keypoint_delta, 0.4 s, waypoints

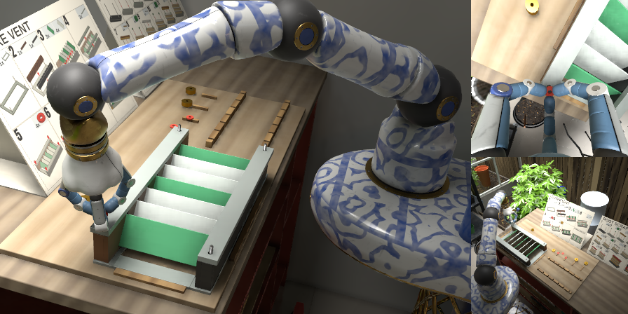R -156 607 809, 7 97 24, 96 0 -28, 12, tips 0 -14 132, 12 7 132, -12 7 132. Camera 707, 5 51 86, 100 -9 0

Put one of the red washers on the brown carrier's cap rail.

R500506501512499497489499504t500502499i497498497m503497499
